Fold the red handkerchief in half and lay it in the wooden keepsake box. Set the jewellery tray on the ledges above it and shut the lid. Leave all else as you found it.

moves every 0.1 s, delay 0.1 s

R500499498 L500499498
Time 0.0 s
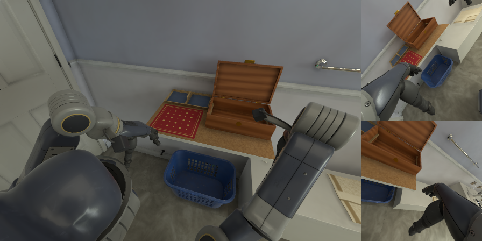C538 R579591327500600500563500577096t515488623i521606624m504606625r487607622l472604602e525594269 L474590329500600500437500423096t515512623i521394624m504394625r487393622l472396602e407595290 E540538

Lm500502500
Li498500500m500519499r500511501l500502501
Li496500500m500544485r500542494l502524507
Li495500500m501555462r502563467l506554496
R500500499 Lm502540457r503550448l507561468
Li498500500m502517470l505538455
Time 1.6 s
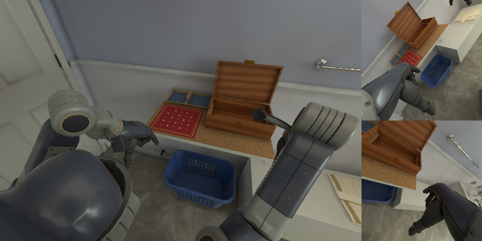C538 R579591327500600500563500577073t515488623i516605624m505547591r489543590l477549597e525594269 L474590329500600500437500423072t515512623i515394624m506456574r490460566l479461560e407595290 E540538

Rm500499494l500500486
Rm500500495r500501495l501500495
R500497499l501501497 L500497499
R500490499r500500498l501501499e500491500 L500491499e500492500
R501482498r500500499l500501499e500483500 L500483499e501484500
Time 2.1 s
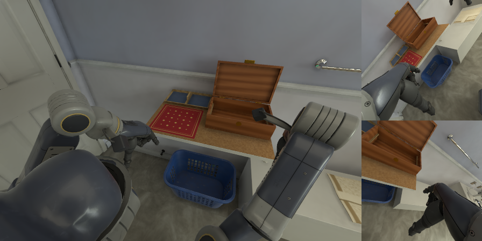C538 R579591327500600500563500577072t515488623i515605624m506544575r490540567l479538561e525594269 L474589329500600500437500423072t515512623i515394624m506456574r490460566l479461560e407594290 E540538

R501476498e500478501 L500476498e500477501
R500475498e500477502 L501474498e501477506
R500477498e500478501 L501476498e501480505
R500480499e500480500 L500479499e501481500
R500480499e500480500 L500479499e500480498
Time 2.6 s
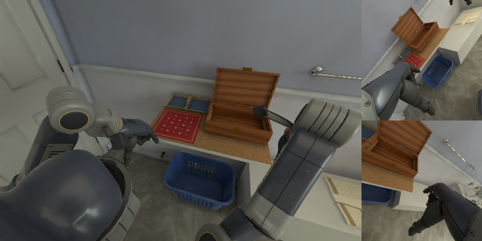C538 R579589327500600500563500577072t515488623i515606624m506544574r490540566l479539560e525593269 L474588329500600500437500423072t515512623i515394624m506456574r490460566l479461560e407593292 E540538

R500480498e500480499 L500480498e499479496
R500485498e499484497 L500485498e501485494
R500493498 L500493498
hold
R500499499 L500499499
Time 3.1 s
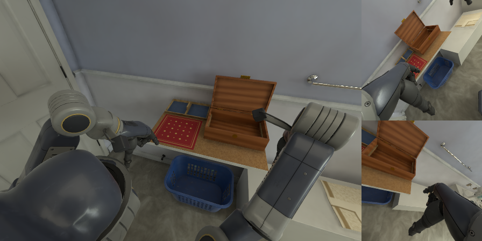C538 R579591327500600500563500577072t515488623i515606624m506544574r490540566l479539560e525594269 L474590329500600500437500423072t515512623i515394624m506456574r490460566l479461560e407595290 E540538

hold
hold
hold
B505502504
B514507512
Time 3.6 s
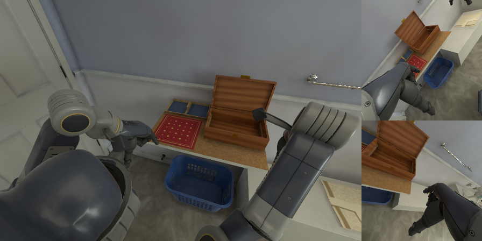C538 R579591327500600500563500577072t515488623i515606624m506544574r490540566l479539560e525594269 L474590329500600500437500423072t515512623i515394624m506456574r490460566l479461560e407594290 E540538

B524513521
B533518528
B542522535
B548526541
B553529545
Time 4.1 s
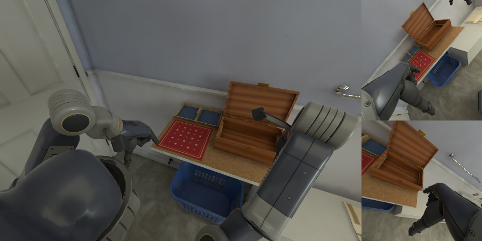C538 R579591328500600500563500577072t515488623i515606624m506544574r490540566l479539560e525594266 L474590329500600500437500423072t515512623i515394624m506456574r490460566l479461560e407595289 E540538

B555530547
B556531548
B554530547
B551528545
B546525540
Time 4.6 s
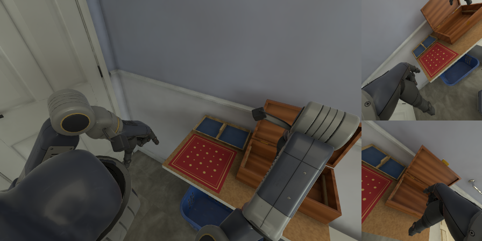C538 R579591327500600499563500577072t515488623i515606624m506544574r490540566l479539560e525594264 L473590329500600500437500423072t515512623i515394624m506456574r490460566l479461560e407595288 E540538

B540522534
B531517527
B522511519
B512505510
hold
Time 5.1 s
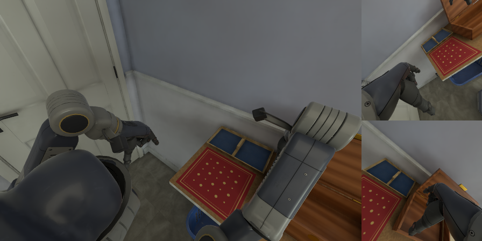C538 R579591326500600499563500577072t515488623i515606624m506544574r490540566l479539560e525594266 L474590328500600500437500423072t515512623i515394624m506456574r490460566l479461560e407594288 E540538

hold
hold
hold
hold
hold
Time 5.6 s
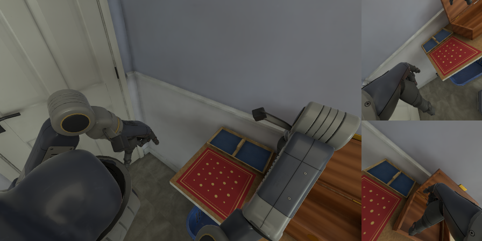C538 R579591327500600500563500577072t515488623i515606624m506544574r490540566l479539560e525594269 L474590329500600500437500423072t515512623i515394624m506456574r490460566l479461560e407594290 E540538

hold
hold
hold
hold
E492502
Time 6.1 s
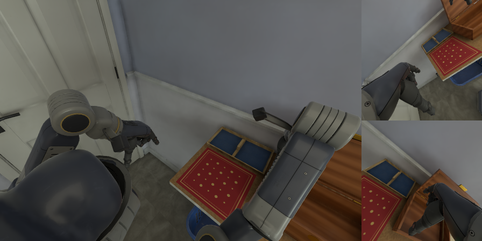C538 R579591327500600500563500577072t515488623i515606624m506544574r490540566l479539560e525594269 L474590329500600500437500423072t515512623i515394624m506456574r490460566l479461560e407594290 E540538

E468509
E435519
E405528
E387534
E386534
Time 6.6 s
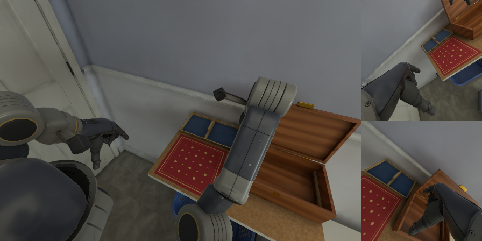C542 R549589345500600500539500592072t515488623i515606624m506544574r490540566l479539560e514592274 L447588317500600500461500408072t515512623i515394624m506456574r490460566l479461560e394593261 E524543

E404528
E437518
hold
hold
hold
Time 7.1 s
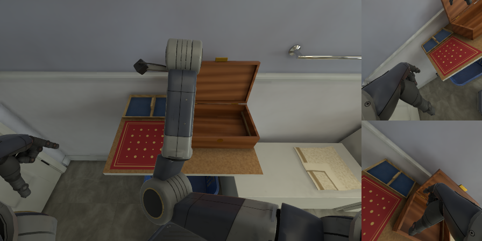C549 R501587355500600500499500600072t515488623i515606624m506544574r490540566l479539560e497590275 L419586289500600500501500400072t515512623i515394624m506456574r490460566l479461560e392591216 E500550

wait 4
R501498499
R501496501502501501500
R501492503503501502500e504502505
R500488505505501502500e507504509
R499484507507502503500e508504511
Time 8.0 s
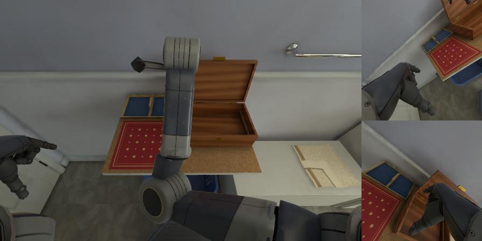C549 R500586356499600502499498600072t515488623i515606624m506544574r490540566l479539560e497590277 L418586288500600500502500400072t515512623i515394624m506456574r490460566l479461560e393591216 E500550

R499481508508503504500e510505513
R497478509509502504500e512505515
R495476508510502505500e514506516
R494476507511501505500e517507518
R492477506511500505500e520508519
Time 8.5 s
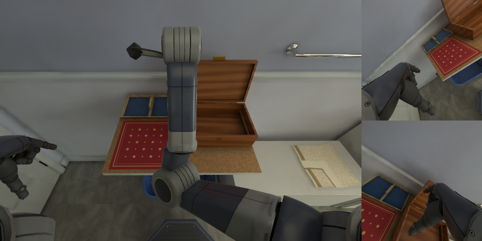C549 R497575362492598518504482598072t515488623i515606624m506544574r490540566l479539560e503593284 L418586288500600500502500400072t515512623i515394624m506456574r490460566l479461560e392591215 E500550

R489480504510500505500e522507520
R487484502509499504500e524507519
R485489500508498503500e527508519
R483496497506497503500e529508518
R482504495504496503500e530508516
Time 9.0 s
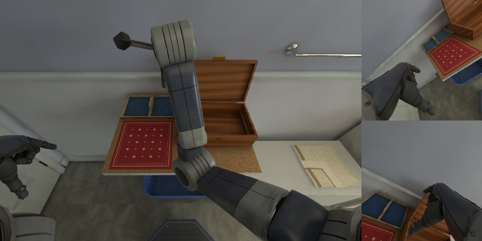C549 R490565365485592535505465594072t515488623i515606624m506544574r490540566l479539560e515597295 L418586288500600500502500400072t515512623i515394624m506456574r490460566l479461560e392591215 E500550

R483512494502496502500e531507515
R484521492500496501500e532507513
R485528490497495500500e532506511
R488535489495496499500e531505510
R491540488493497499500e531505508
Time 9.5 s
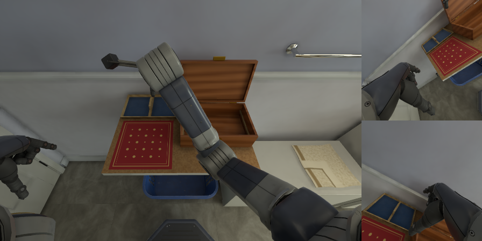C549 R480574361481591536499463593072t515488623i515606624m506544574r490540566l479539560e532601303 L418586288500600500502500400072t515512623i515394624m506456574r490460566l479461560e392591215 E500550

R495544486491498499500e529504506
R499545485490499498500e528504504
R502546484490499497500e526503502
R505544484490500497500e524503501
R507541484490501498500e521503500
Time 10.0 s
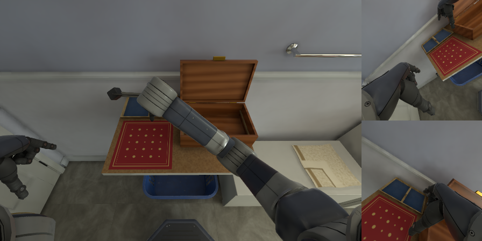C549 R477599353484597520495479598072t515488623i515606624m506544574r490540566l479539560e548603306 L418586288500600500502500400072t515512623i515394624m506456574r490460566l479461560e392591215 E500550

R508537484490501498500e518502500
R509533485491502498500e515501500
R508527487492502498500e512501500
R507520490494501498500e509500499
R506514493496501499500e506500499
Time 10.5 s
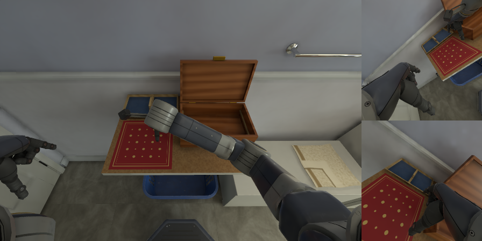C549 R481618345488599504497496600072t515488623i515606624m506544574r490540566l479539560e558605306 L418586288500600500502500400072t515512623i515394624m506456574r490460566l479461560e392591215 E500550

R504507495e503500500
R502502498499500500500
hold
hold
hold
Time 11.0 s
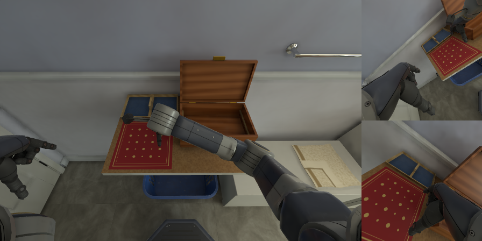C549 R483623343489599500498500600072t515488623i515606624m506544574r490540566l479539560e560605305 L418586288500600500502500400072t515512623i515394624m506456574r490460566l479461560e392591215 E500550

hold
hold
R501499498
R502498498
hold
hold
R501500499
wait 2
L501501499
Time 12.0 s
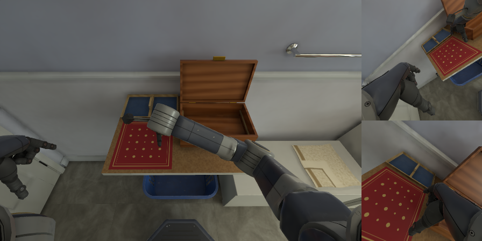C549 R483622343489599500498500600072t515488623i515606624m506544574r490540566l479539560e560605305 L418586288500600500502500400072t515512623i515394624m506456574r490460566l479461560e392591215 E500550

L500503498499499499500
L500504497498498497500
L499506496498497497500e505504494
L499509496498497496500e508505491
L499512495497496495500e510507491
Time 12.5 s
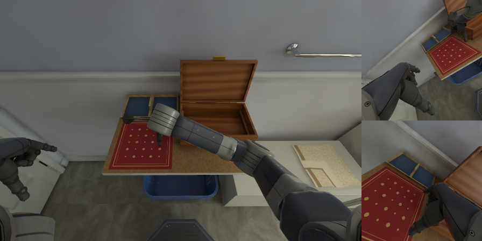C549 R483623343489599500498500600072t515488623i515606624m506544574r490540566l479539560e560605305 L418588287503600498504497400072t515512623i515394624m506456574r490460566l479461560e394592214 E500550

L499514494496495494500e511508491
L500515494496495493500e512509490
L501517493496495492500e514510489
L502519493496494492500e517512488
L503521493495494491500e518512489
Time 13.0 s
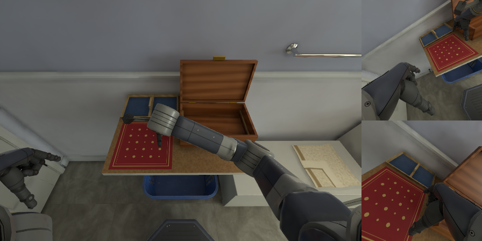C549 R483623343489599500498500600072t515488623i515606624m506544574r490540566l479539560e560605305 L417597284517598491512489401072t515512623i515394624m506456574r490460566l479461560e401597208 E500550

L505523492495494490500e521513489
L507524492495494489500e523514489
L510524493495494488500e524514491
L512525494496494488500e526515492
L515525495496494488500e528515493
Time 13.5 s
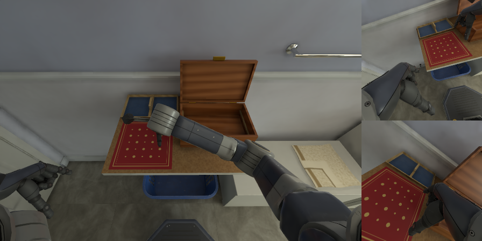C549 R483623343489599500498500600072t515488623i515606624m506544574r490540566l479539560e560605305 L421610281538591486520477405072t515512623i515394624m506456574r490460566l479461560e413605203 E500550

L518524497496494487500e528515496
L520523499497495487500e530515498
L523522501498496487500e530516501
L525520505499496487500e530516504
L527518508500497488500e530516507
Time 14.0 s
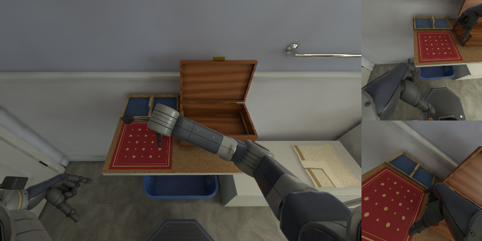C549 R483623343489599500498500600072t515488623i515606624m506544574r490540566l479539560e560605305 L432623280561578486522466409072t515512623i515394624m506456574r490460566l479461560e430614201 E500550

L529515511501498489500e530515510
L530512515502498489500e529515514
L529508518503499489500e527515517
L529504521504500491500e525514521
L528501524505501492500e523513523
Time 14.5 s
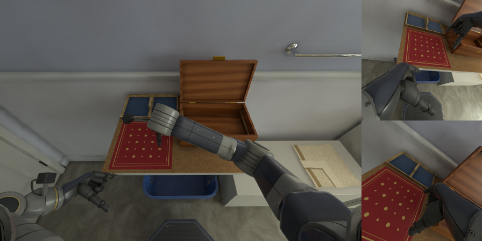C549 R483622343489599500498500600072t515488623i515606624m506544574r490540566l479539560e559605306 L448630288578562490517464408072t515512623i515394624m506456574r490460566l479461560e446622207 E500550

L526498527506501494500e520512526
L524495528506501496500e517512528
L521492529507502497500e513510529
L518489530508503499500e509509530
L515488531508503501500e505508531
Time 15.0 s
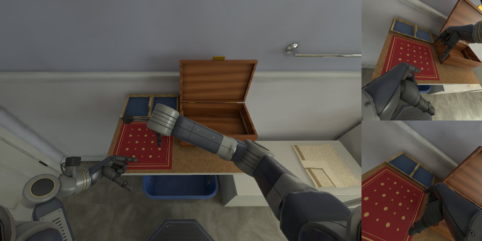C549 R483622343489599500498500600072t515488623i515606624m506544574r490540566l479539560e559605305 L462629304584554494511472405072t515512623i515394624m506456574r490460566l479461560e456629222 E500550

L512487530508502502500e502507531
L509486528508502504500e498506530
L506486527508503506500e493504529
L504486526508503508500e490502528
L502487524507502509500e488501526
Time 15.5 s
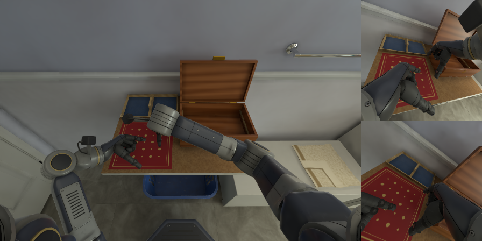C549 R483622343489599500498500600072t515488623i515606624m506544574r490540566l479539560e559605305 L467622321581559497506487401072t515512623i515394624m506456574r490460566l479461560e456633239 E500550

L498489522506501511500e484501524
L496491520506502512500e482499523
L494493518505502512500e480498520
L492495515504501513500e478497517
L490497513504501513500e477496514
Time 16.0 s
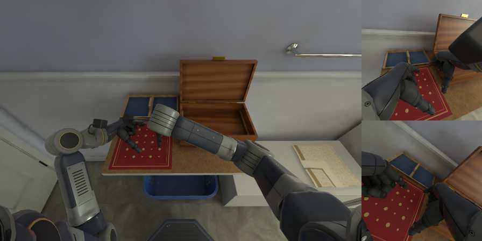C549 R483623343489599500498500600072t515488623i515606624m506544574r490540566l479539560e559605305 L465618334566575501503499400072t515512623i515394624m506456574r490460566l479461560e446632252 E500550

L488499512503501513500e477495512
L487501510502500513500e477494511
L487502508501500513500e477493508
L486503506501500513500e478493506
L485504505500500513500e479493504
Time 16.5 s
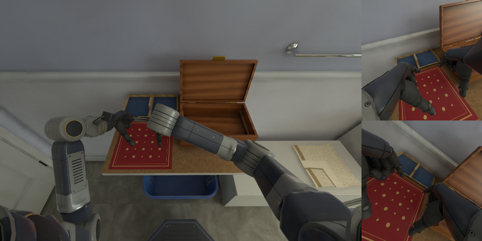C549 R483622343489599500498500600072t515488623i515606624m506544574r490540566l479539560e559605305 L457618340546589504501504400072t515512623i515394624m506456574r490460566l479461560e434629258 E500550

L485505503500500512500e480493503
L485506502499499511500e481493501
L486506501499499510500e482493500
L487505500499500509500e484493500
L488505499499500509500e486494500
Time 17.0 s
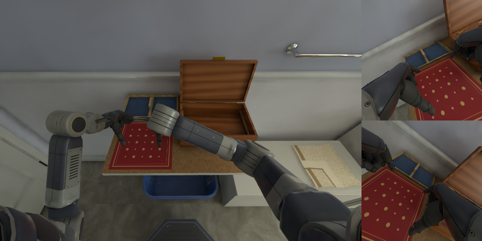C549 R483623343489599500498500600072t515488623i515606624m506544574r490540566l479539560e560605305 L448622342525597503501503400072t515512623i515394624m506456574r490460566l479461560e423626258 E500550

L489505499499500507500e488494499
L491504499499499506500e490495499
L493503499499499505500e492496500
L495502498499500504500e494497500
L497501498e496498500
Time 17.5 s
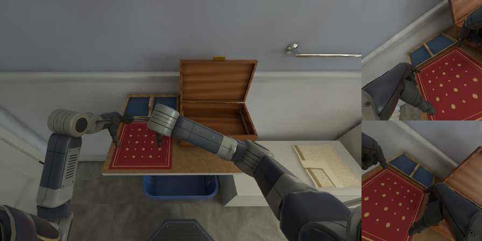C549 R483622343489599500498500600072t515488623i515606624m506544574r490540566l479539560e560605305 L441625342513599501502500400072t515512623i515394624m506456574r490460566l479461560e417623258 E500550

L499500499500500501500
hold
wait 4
L502498498
hold
hold
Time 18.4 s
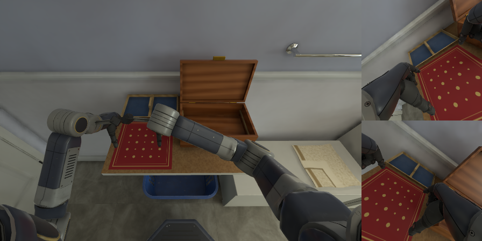C549 R483622343489599500498500600072t515488623i515606624m506544574r490540566l479539560e560605305 L440625342511599500502500400072t515512623i515394624m506456574r490460566l479461560e416622257 E500550

hold
R501515499t500505501i500496501 L501512499t500495501i500504501
R502529499 L502525499
R502533498t500505501i500495501 L502528498t500495501i500505501
R502528499 L502523499
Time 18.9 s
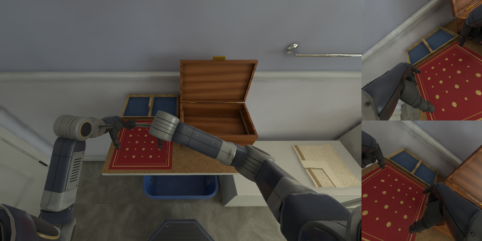C549 R483631343490599499498500600065t515492624i515602625m506544574r490540566l479539560e561608302 L441632342511599500502500400065t515508624i515398625m506456574r490460566l479461560e420625254 E500550

R501517499e504504495 L501513499
R501505499
hold
hold
R501506499 L501507499
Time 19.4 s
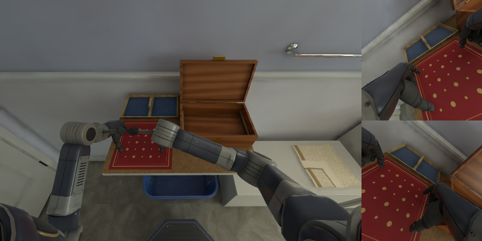C549 R483637343489599500498500600063t515494624i515599625m506544574r490540566l479539560e563611300 L440637342510599500502500400063t515506624i515401625m506456574r490460566l479461560e425627251 E500550

R501513499 L502514499
R501513499 L502513499
R501509499 L500508499
R501507499 L500506499
R501506499 L501506499
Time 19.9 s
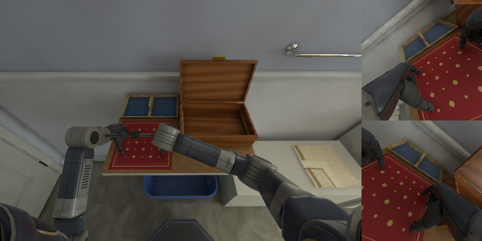C549 R483643343489599499498500600063t515494624i515599625m506544574r490540566l479539560e563613297 L441643342510599500502500400063t515506624i515401625m506456574r490460566l479461560e429629248 E500550

R501506499 L501507499e502501497
R501506499 L501506499e501501497
R501504499 L500503499
Rt500501500
R500503499500500499500i499500500 Li499500500
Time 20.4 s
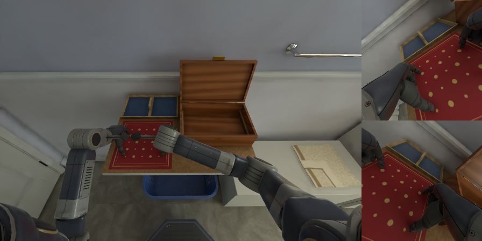C549 R483645343489599500498500600063t515494624i516599625m506544574r490540566l479539560e563614297 L441645342510599500502500400063t515506624i516400625m506456574r490460566l479461560e430630247 E500550

hold
hold
R501503497t500506500i500495500 L500503497t500495500i500505500
R501502495i500494500 L500503495i500506500
R501502494t500507500 L501503495t500495500i500506500
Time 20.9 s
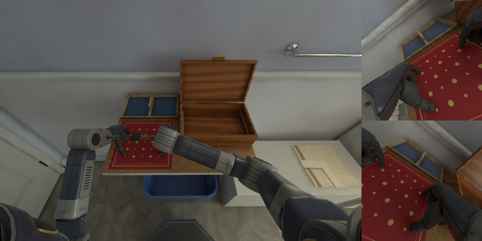C549 R483645342490599500498500600061t515495624i515598625m506544574r490540566l479539560e563614297 L440645342510599500502500400060t516505624i515402625m506456574r490460566l479461560e430630247 E500550

R500502495t500508501i500493501 L501503495t499494500i500507500
R500502496t500508501i500492501 L500503495t500494500i500508500
R500503496t500508501 L500503496t500494500i500508500
R500503495 L501503496t500493501i500508501
R500503495t500506500i500494500 L501503496t500493501i500508501
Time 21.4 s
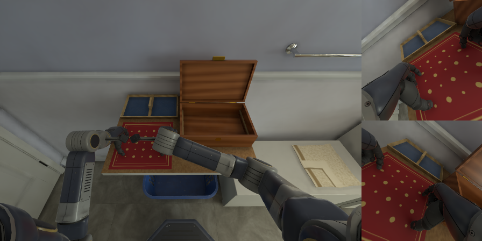C549 R483644341489599500498500600053t515501624i515593625m506544574r490540566l479539560e563615296 L440645340510599500502500400051t516498624i515409625m506456574r490460566l479461560e433630246 E500550

R500503495t500505500 L501503496i500508501
Rt500505500i500495500 L500504496t500495500i500506500
R500503496t500505500i500494500 L500504496i500505500
R500503495t500506500i500494500 L500504496t500496500i500505500
R500504495i500494500 L501504496t500496500i500505500
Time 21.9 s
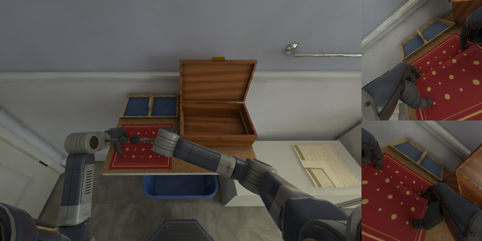C549 R483644339489599500498500600045t515506624i515588625m506544574r490540566l479539560e563615296 L440645338510599500502500400042t515493624i515414625m506456574r490460566l479461560e435631245 E500550

R501504495t500505500i500494500 L501504496t500496500
R501504495t500505500i500494500 L500504496t500496500i500505500
R500504495t500505500i500494500 L500504496t500496500i500505500
R500504495i500494500 L500504496t500496500i500505500
R500504495t500504500i500494500 L500504496t500496500i500505500
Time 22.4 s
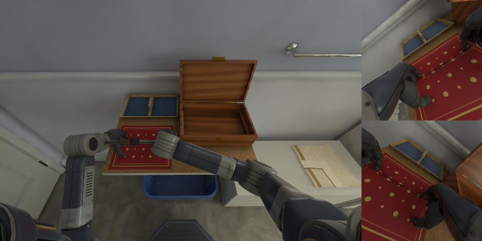C549 R483644338489599500498500600037t515512624i515584625m506544574r490540566l479539560e563616295 L441645337510599500502500400036t515487624i515417625m506456574r490460566l479461560e438632244 E500550

R500504495t500504500i500494500 L500504496i500505500
R500504495 L500504496t500496500
R500504495t500504500 L500504496i500501500
R500504495i500495500 L501504496t500497501
Rt500503501i500499501 Lt500497501i501501500
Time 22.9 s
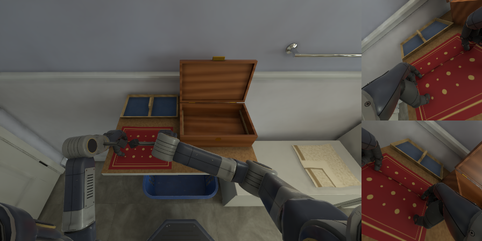C549 R483644336490599500498500600031t515517624i515582625m506544574r490540566l479539560e563616294 L441645335510599500502500400031t515482624i515416625m506456574r490460566l479461560e441632242 E500550

Rt500503501 L500504498i501501500
Ri501500500 Lt500498500
Rt500503500i500501499 Lt500498500
Rt500503500i500502500 Lt500498500
Rt500503500i500502500
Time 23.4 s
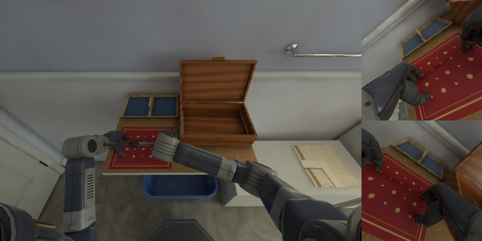C549 R483644336489599500498500600029t515520624i515583625m506544574r490540566l479539560e563616295 L441645335510599500502500400027t515479624i515416625m506456574r490460566l479461560e441632243 E500550

Rt500503500 Lt500497500
Rt500503500
hold
R500503500i500496500 L500503501t500498500i500505500
R500501501t501510498i501488499m500500498r500500498l500500498e501498503 L500501502t500491498i500512499m500500497r500500498l500500498
R500499503t502519495i502479497m500500497r500500497e501496504 L500499504t501483496i501520498r500500497
R501496504t502521495i502479497m500500497r500500497l501500497 L501496504t501482496i501518498m500500497r500500497l501500497
R501494503t499487502i499504501m500500502r500500501l500500501 L501494503t500513502i500497501m500500502r500500502l500500501
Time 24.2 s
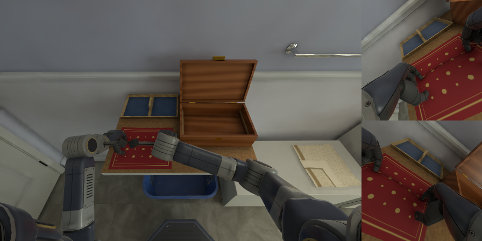C549 R483644336490599500498500600013t516530623i516572624m506544573r490540565l479539558e564615295 L441644335510599500502499400014t515471623i516427625m506456572r490460565l479461558e439632243 E500550

R501495504m500500502 L500495504i499489502m500500502r500500502
R500498506m500500502 L500498506m500500502
R500500507m500500501r500500501 L500500506m500500501
R501501505 L501501505
R501500502
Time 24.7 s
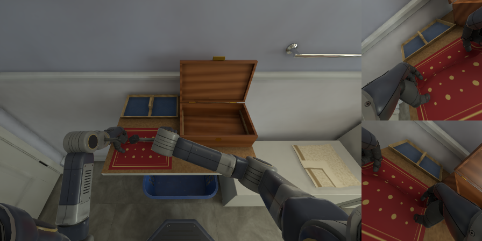C549 R483643339490600500498500600027t515518625i515576625m506543574r490540566l479539559e563614296 L441643338510599500502500400028t515483624i515423626m506457574r490460566l479461559e434631245 E500550

hold
L501499499
hold
hold
hold
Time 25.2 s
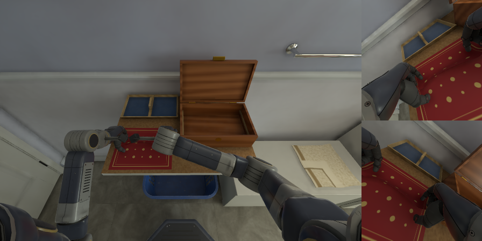C549 R483643340490599500498500600028t515517625i515576625m506543574r490540566l479539559e563614296 L441643339510599500502500400029t515484624i515423626m506457574r490460566l479461559e433630246 E500550

R500500499 L500501499
hold
R500500499
hold
R501500499
Rt500504500i500498500 Lt500497500i500503500
R501501499t500507500i500495500 L501500499t500493500i500506500
R501502499i500495500 L501501499
